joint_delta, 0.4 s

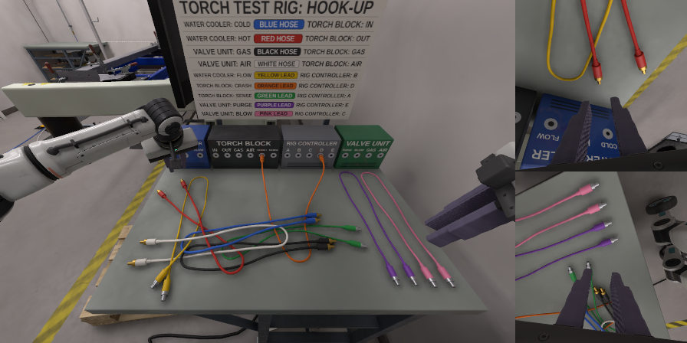R joints 125 89 -105 126 106 -94 -18, 338 -341 181, 11 17 -98, -85 53 -1, 27. L joints 82 32 -81 80 53 -87 77, 652 255 96, 43 26 -86, -52 86 0, 29. Torso joints 375. Base. Head -2 41. Camera 155 -2 493, 76 -2 -65, -3 -100 0

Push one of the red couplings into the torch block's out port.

R499497500498501499501500 L461498491494472534515496 B500500500
